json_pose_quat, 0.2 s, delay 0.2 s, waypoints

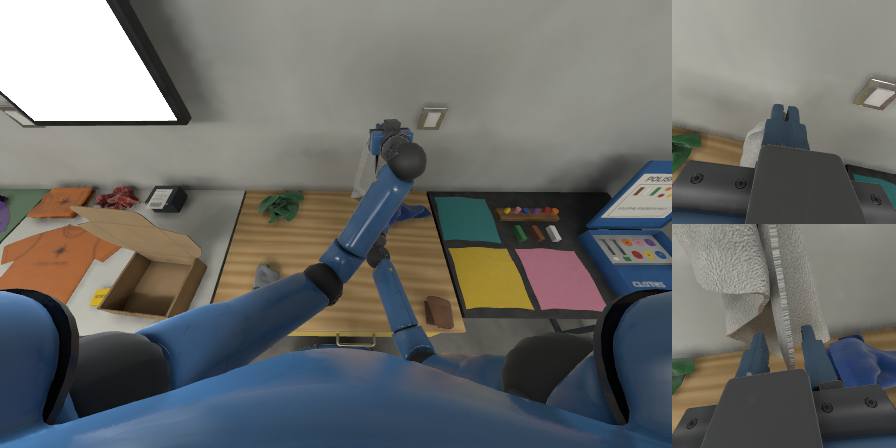R 634 -134 997, 100 0 -7, 0 -100 0, 37. L 663 -124 1294, 95 7 -31, 7 -100 0, 4. Base. Head 0 56. Camera 101 0 1662, 56 0 -83, 0 -100 0
{"right": {"position": [0.634, -0.134, 0.997], "rotation": [0.003, 0.732, 0.000, 0.681], "gripper": 0.037}, "left": {"position": [0.663, -0.124, 1.294], "rotation": [0.021, -0.808, -0.029, -0.587], "gripper": 0.004}, "base": [0.000, 0.000, 0.000], "head": [0.001, 0.977]}

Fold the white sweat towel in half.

{"right": {"position": [0.633, -0.134, 0.997]}, "left": {"position": [0.663, -0.123, 1.294], "rotation": [0.017, -0.808, -0.026, -0.588], "gripper": 0.000}}
